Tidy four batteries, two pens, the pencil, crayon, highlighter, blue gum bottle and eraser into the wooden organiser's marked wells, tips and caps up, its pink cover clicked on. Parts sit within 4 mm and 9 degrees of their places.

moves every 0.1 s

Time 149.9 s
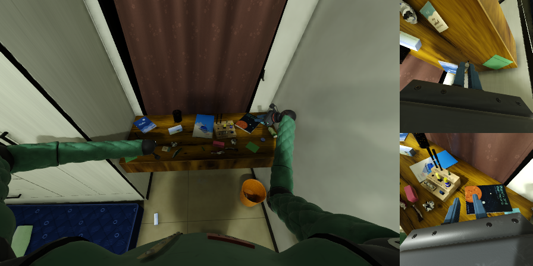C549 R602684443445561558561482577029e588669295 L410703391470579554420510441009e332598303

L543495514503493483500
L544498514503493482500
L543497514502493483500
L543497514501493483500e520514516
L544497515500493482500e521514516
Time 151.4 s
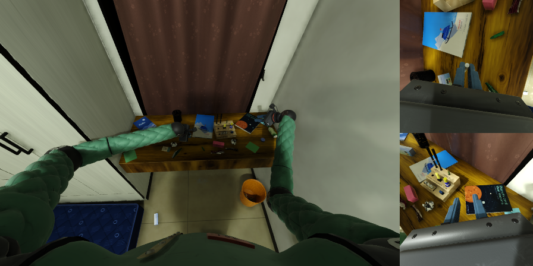C549 R602684443445561558561482577029e588669294 L480701416528583547490552415009e364624319

L541497513494493484500e531513513
L543496514494493483500e533514513
L542496513493493484500
L541496513492493484500
L542496512492493485500
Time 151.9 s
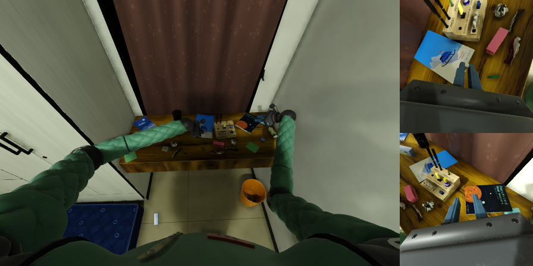C549 R602684443445561558561482577029e587669293 L505700424549577541518537409009e379631324

L542496513491494485500
L542495513490494485500
L540495513490494485500
L541496513490494485500
L539498513490495486500
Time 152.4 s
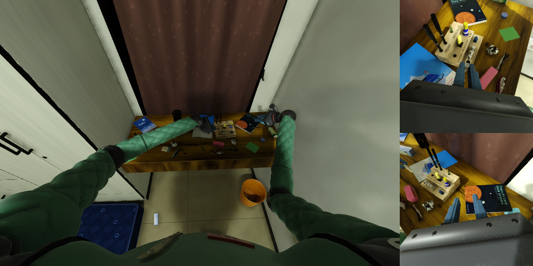C549 R602684443445561558561482577029e587669293 L528699432565568533535511407009e398637329

L532506510492496489500
L522514506494497493500
L510518502497498496500
L501518500
L498513498e514502501
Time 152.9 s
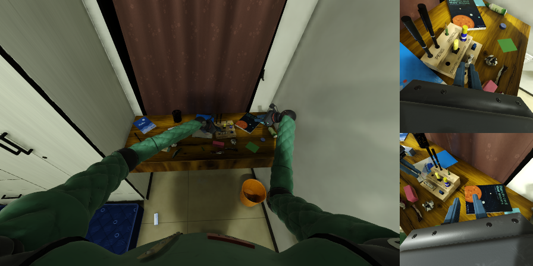C549 R601684443445561558561482577029e586669293 L536707435570564530539500408009e411642329

L499506498e512500503
L499503499
L499502499
L499500499
hold
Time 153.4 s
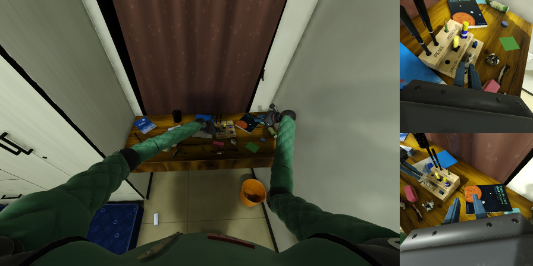C549 R602684443445561558561482577029e587669293 L536710435570564530539500408009e413642329

hold
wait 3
L498497498
hold
L498498499
hold
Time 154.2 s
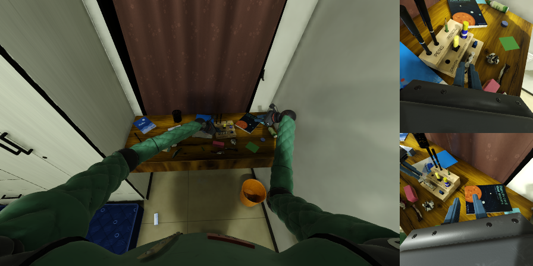C549 R602684443445561558561482577029e587669293 L536710435570564530539501408009e412642329

hold
L499500498500500499500
L498503497
L498505497
L499505498
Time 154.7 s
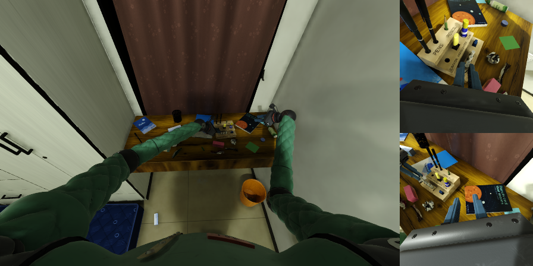C549 R602684443445561558561482577029e587669293 L536712434571564530539500408009e413643328

L499504499
hold
hold
hold
L499502498
L499506498
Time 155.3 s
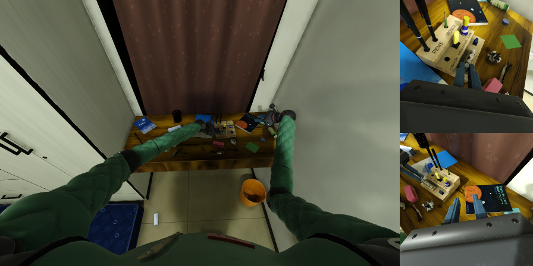C549 R602684443445561558561482577029e587669293 L536713434571564530539500408009e414644328

L499507499
L499506499500500500510
L499503499500500500508
hold
hold
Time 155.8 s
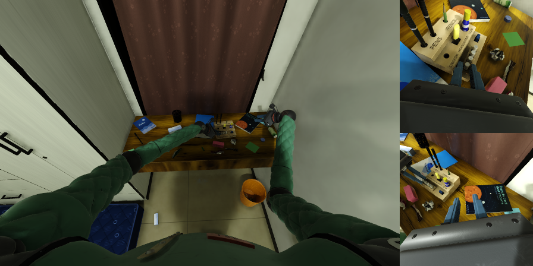C549 R602684443445561558561482577029e587669293 L536717434571564530539500408017e415645327

L498497498
L495492497
L491486495
L487478493498499500500
L485474492496499499500
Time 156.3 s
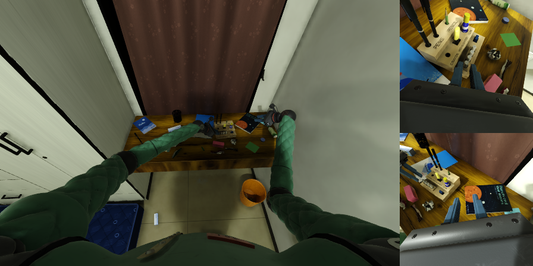C549 R601684443445561558561482577029e587669293 L532712433571564530540499408017e409644326

L487482492491497499500e492492506
L490494492485495499500
L492499493482495499500
L492502493482494500507
L492501492483494500500
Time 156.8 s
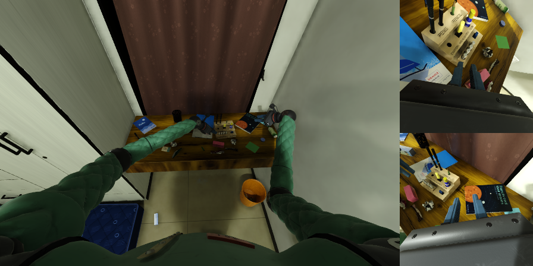C549 R602684443445561558561482577029e587669293 L527709429569570518548475416023e405641328

L491501492483494501500
L490501493483493502500
L491500493483493502500
L491501493483493502500
L491501493483493502500e511493510
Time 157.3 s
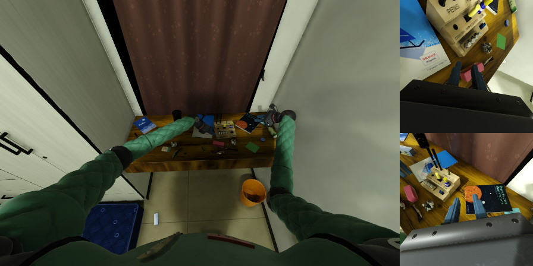C549 R602684443445561558561482577029e587669293 L523710426566575505558454433024e406639330

L491501492483493503500
L491501493484493504500
L491501492484493505500
L490500492483493505500
L490500493484492505500
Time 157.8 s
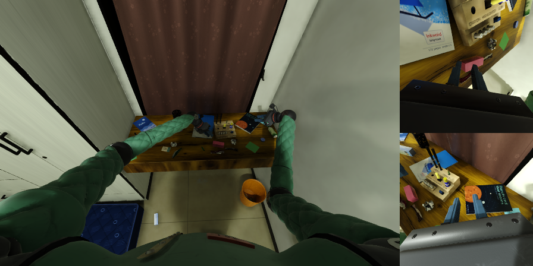C549 R602684443445561558561482577029e587669293 L518711422561579488570440461024e407636333

L491501493485492506500
L490501493484492507500
L491500493484492507500
L491500493485492507500
L491501492486493507500
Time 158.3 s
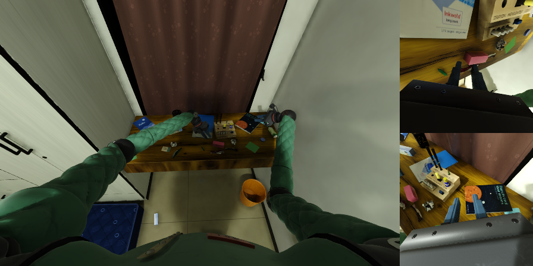C549 R602684443445561558561482577029e587669293 L513713419554580474581443491024e410633335

L490501492486493508500
L490501493486492509500
L491500493486492509500e520491511
L490500493486492510500
L489499494487492511500
